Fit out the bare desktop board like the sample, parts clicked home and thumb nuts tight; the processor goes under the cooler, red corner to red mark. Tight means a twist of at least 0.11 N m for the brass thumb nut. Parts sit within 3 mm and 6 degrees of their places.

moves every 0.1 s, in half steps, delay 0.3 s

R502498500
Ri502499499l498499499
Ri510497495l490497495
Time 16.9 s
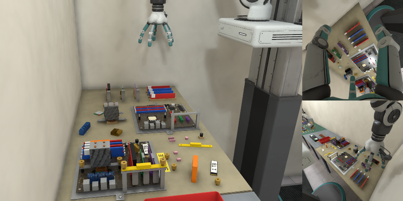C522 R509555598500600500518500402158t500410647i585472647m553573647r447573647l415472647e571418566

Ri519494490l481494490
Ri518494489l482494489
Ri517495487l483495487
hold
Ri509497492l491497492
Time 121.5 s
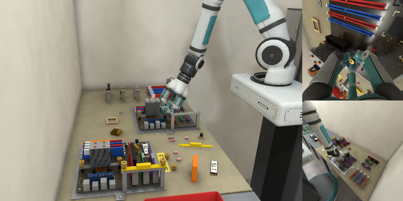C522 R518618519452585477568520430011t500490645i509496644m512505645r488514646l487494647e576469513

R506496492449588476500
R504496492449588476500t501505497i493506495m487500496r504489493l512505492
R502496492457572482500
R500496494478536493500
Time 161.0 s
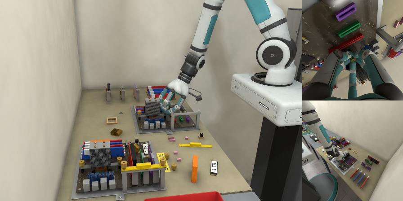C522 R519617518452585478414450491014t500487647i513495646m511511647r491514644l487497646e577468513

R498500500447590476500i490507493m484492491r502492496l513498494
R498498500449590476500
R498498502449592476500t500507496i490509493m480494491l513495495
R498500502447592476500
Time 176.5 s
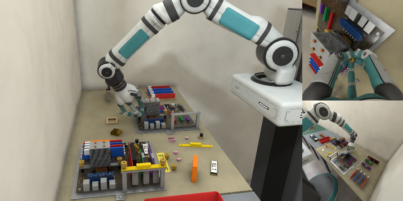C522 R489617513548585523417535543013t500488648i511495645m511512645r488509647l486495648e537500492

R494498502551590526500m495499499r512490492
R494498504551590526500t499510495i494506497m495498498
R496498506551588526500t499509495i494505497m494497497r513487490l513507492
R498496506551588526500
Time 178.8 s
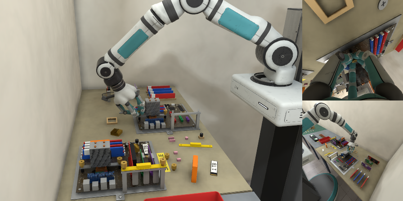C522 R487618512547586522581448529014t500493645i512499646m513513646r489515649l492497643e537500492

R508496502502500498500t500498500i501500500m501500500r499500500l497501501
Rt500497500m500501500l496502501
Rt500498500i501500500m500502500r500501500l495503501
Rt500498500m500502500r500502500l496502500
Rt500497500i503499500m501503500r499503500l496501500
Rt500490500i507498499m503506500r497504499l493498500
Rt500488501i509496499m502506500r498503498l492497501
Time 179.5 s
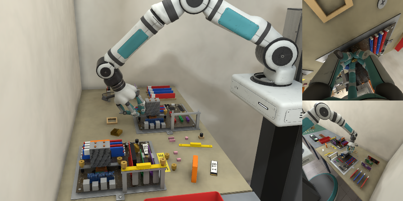C522 R487617512547585523580448529018t500489645i514498646m515514646r488515649l488497645e537500492

Rt500492501i505497500r499502499l494497502
Ri502498501m499502500r499502500
Rt500500501m498500500
Rm498499501
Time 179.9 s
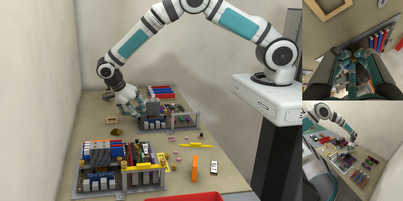C522 R487617512548585523580447529029t500478646i520495645m516520646r488517646l480495645e537500492

Rt500501500m498498500r499503500
R502498500498494498500t500501500m498497500r499503501
R498492498482464491500r498504501
R496486498461432481500l501499500
R496486498453418478500m499499500r499504502
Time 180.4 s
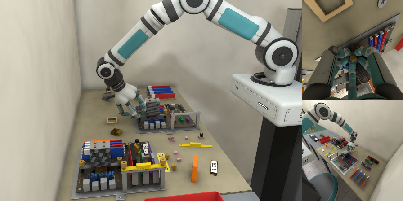C522 R487617512548585523579447530028t500478646i521494646m514519647r488516645l479494646e537500492

R498488498451414476500
R498492498451412476500
R500496500451410476500r501498499
R502498502449410476500
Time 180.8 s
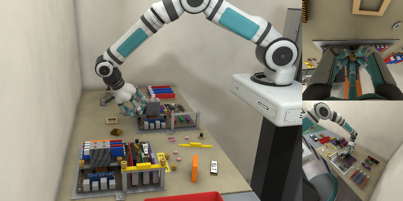C522 R486615512548585523537456582029t500478647i521494646m513518647r486520647l479493646e537500492

R502498502449412476500
R500498502451412476500
R500498500451412476500r500499500
R502500500451412474500
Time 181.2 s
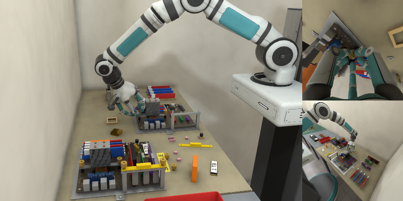C522 R486615512547585523469492595028t500478647i521494646m513518647r487519647l479493646e537499492

R502500500451412474500
R502498500451412476500
R502498500449412476500
R502498502449410476500
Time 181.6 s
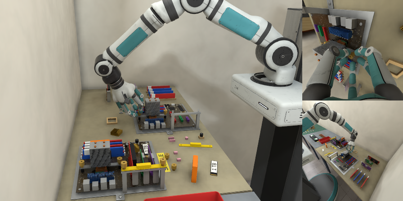C522 R486615512548585523419532550028t500478647i521494646m513518647r487518646l479493646e537500492

R502498502451410476500
R502498500451412476500
R502498500451412476500
R502500502451412476500
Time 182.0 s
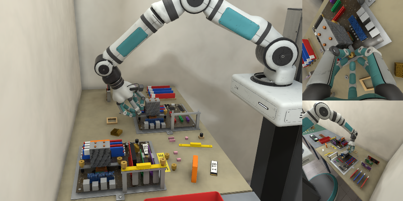C522 R486615512547585523419552474028t500478647i521494646m513518647r487518646l479493646e537499492

R502498500451412476500
R502498500451412476500
R502498500451410476500
R502498502451410476500
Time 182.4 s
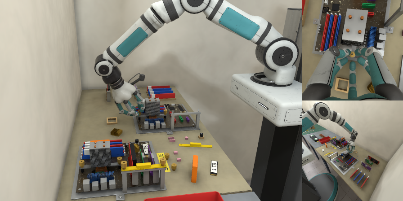C522 R486615512548585523467542415028t500478647i521494646m513518647r487518646l479493646e537499492

R502498500449412476500
R502500502449412474500
R504504502451410476500
R506508504451412476500
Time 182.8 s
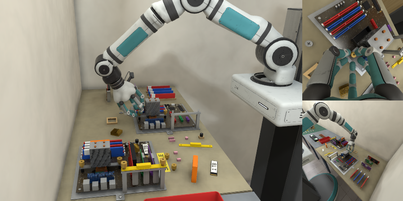C522 R486615512547585523536505407028t500478647i521494646m513518647r487518646l479493646e537499492

R510510504451412476500
R508510504459426480500t500503500i498500500m499498500r502498500l502501500
R506504502478460489500t500505500i496501500m498497500r503496500l504501500
R504502502t500505500i496501500m501501500
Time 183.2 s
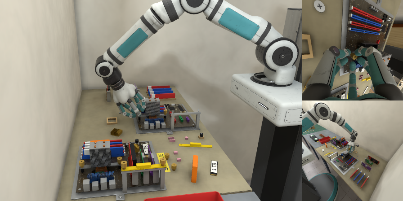C522 R487616512548585523583466455027t500478647i521494646m512517646r487518646l479493646e537500492

Rt500505500i495501500m502501500r503496500l504501500
Rt500505500i495501500r503496500l504502500
Rt500505500i495501500r503496500l504502500
Rt500505500i500500499r503495500l505502500
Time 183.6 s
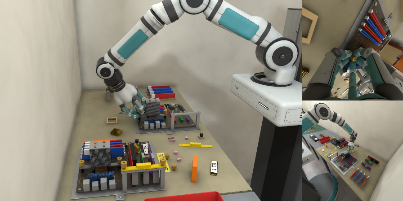C522 R488617512548585524587458475019t500484647i517495647m510516646r490514647l483494646e537500492

Rt500501500r500500499l505501500
Rt500500499i500500499l505501500
Rl506502500
Rt500503498i498501499m501499500r503496498l503501498
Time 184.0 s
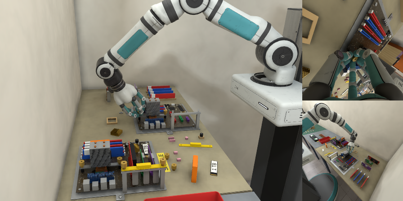C522 R487617512548585524587458475016t500488648i517495647m511517646r491512648l488496647e537500492

Rt500507497i493502496m498495498r506492496l507502495
Rt500510496i489504494m495491496r508489494l511504492
Rt500510496i488504494m494490495r508489493l513504492
Ri489504494r508490493l511504493
Rt500508495
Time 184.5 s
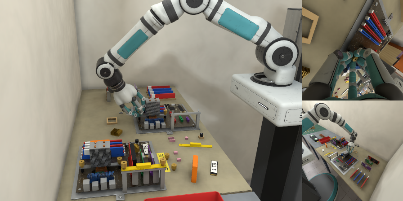C522 R487617512548585523587458475014t500489646i516495646m511517646r492511646l490497647e537500492

hold
Rl509503494
R504500504508514504500
R504500504527550515500
R504500502543578522500
R504500502551588524500i490507494r508491493l509503495
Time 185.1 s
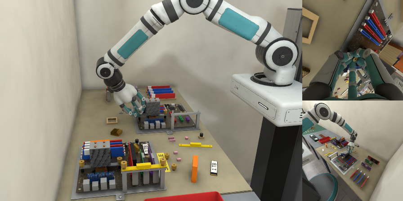C522 R487617512548585523586459470012t500490646i515494646m511516646r492510646l491497646e537500492

R504500502551592524500
R506500502551592526500t500509495i490510493m491493495r506491495l508502496
R506500500551592526500
R506498498551592524500i489513492m490493494r504492495l507500496
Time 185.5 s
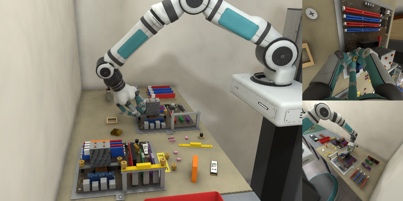C522 R487617513548585523554493416011t500489646i515491647m513514645r494509645l492498645e537500492

R506498498551592524500
R506500496553592524500i488514491m493495495l507499496
R506500494553592524500
R504500494551590524500i488515491m496496498r505496497l506500497
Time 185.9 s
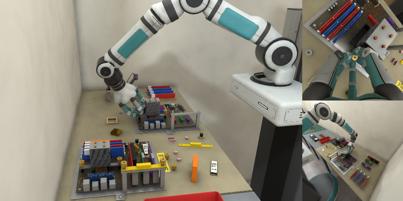C522 R487617513547585523487532406009t500488647i516490647m510513644r493507644l492496646e537500493

R502500494551590524500
R502498492551592526500t500513492i486508491m498498500r506498498l507502496
R500498492551592526500t500514492i486505491m500499501r507498498l508503495
R500498492551592526500
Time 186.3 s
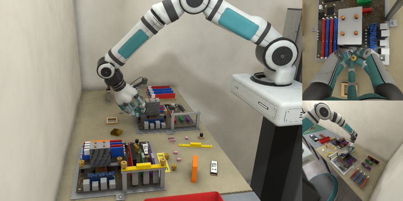C522 R488617514548585524429553454009t500486648i517496647m508511642r491505644l491494647e537500492

R498500492551592526500i488503494m502500502r509497496l510504494
R496500494551590526500
R496500494551590526500t500515491i490503495m503499501r511495494l513503493
R496500494551592526500i492503496l514503492
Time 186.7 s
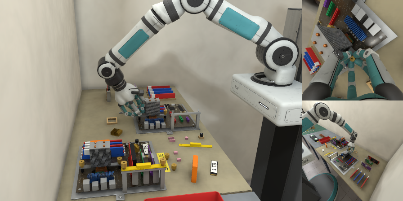C522 R488617513548585523413541529011t500486648i514496644m506513643r490508647l488494648e537500492

R494500496551592526500r512492492l515502491
R494500498551590526500i494502498m501497500r512489491l516502491
R494500500551590528500t499512493i495502499r511488491l515500492
R494498500551590528500
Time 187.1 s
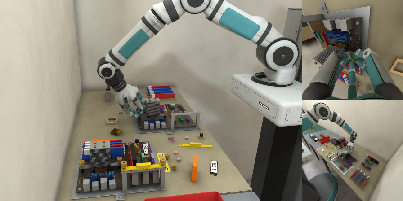C522 R489617512548584523451504587013t500488646i511496643m508514644r490512648l487497648e537500492

R494498502551590526500t499511494i497502499m498496498r510485489l516501491
R496500502553590526500
R498498504553592526500t499509495i499502500m495496497r509482489l513505492
R498496504551590526500
